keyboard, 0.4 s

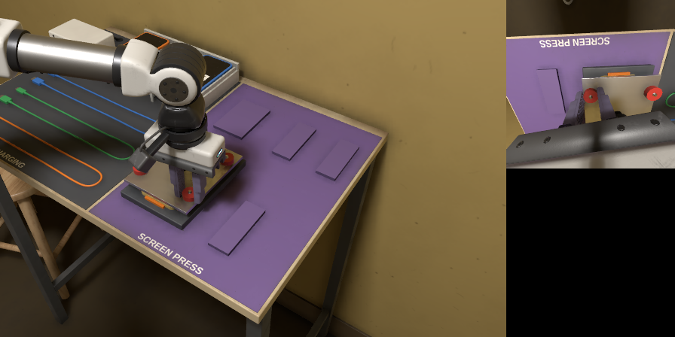R -89 569 537, 0 100 1, -93 0 38, 25. Base. Camera 1471, 2 69 72, 100 -3 0

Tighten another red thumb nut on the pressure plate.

> z20
